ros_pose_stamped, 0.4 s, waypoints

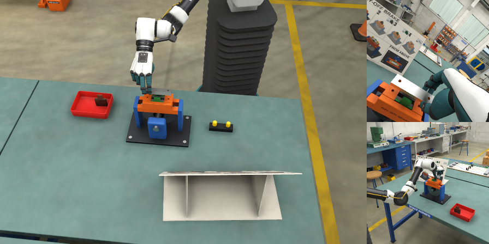R 601 -550 1086, 28 -3 -96, 93 -25 28, 19, tips 15 29 124, 24 63 125, 6 63 125, -10 43 56, -22 42 51. Base. Camera 1425 -546 1946, -60 10 -79, 15 99 0
pose: {position: {x: 0.6014, y: -0.5496, z: 1.0863}, orientation: {x: 0.782, y: 0.606, z: 0.102, w: 0.100}}
gripper: {position: 0.0185}
thumb: {thumb_x: 0.0145, thumb_y: 0.0295, thumb_z: 0.1242}
index: {index_x: 0.0243, index_y: 0.0627, index_z: 0.1255}
middle: {middle_x: 0.0060, middle_y: 0.0633, middle_z: 0.1246}
ring: {ring_x: -0.0100, ring_y: 0.0425, ring_z: 0.0561}
little: {little_x: -0.0218, little_y: 0.0416, little_z: 0.0510}
base: {forward: 0.0000, left: 0.0000, turn_left: 0.000}

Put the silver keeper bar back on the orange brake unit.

pose: {position: {x: 0.6008, y: -0.5494, z: 1.0821}, orientation: {x: 0.784, y: 0.604, z: 0.106, w: 0.097}}
gripper: {position: 0.0041}
thumb: {thumb_x: 0.0182, thumb_y: 0.0583, thumb_z: 0.1130}
index: {index_x: 0.0214, index_y: 0.0481, index_z: 0.1197}
middle: {middle_x: 0.0054, middle_y: 0.0508, middle_z: 0.1192}
ring: {ring_x: -0.0103, ring_y: 0.0419, ring_z: 0.0561}
little: {little_x: -0.0212, little_y: 0.0412, little_z: 0.0514}
